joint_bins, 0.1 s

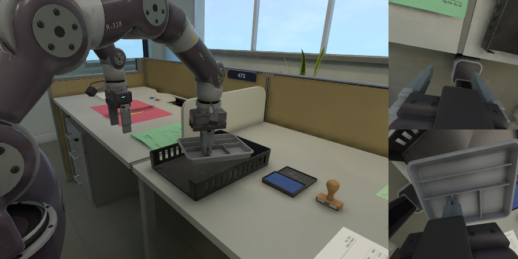R joints -16 37 27 61 5 52 -54, 542 -34 871, 3 7 -100, 92 -39 0, 4. L joints 12 16 19 108 0 36 -12, 407 262 896, 0 0 -100, 0 -100 0, 94. Torso joints 636. Camera 101 -525 1178, 59 73 -35, 78 -63 0

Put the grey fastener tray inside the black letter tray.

125 135 126 123 128 131 116 0 128 128 128 128 128 128 128 255 128
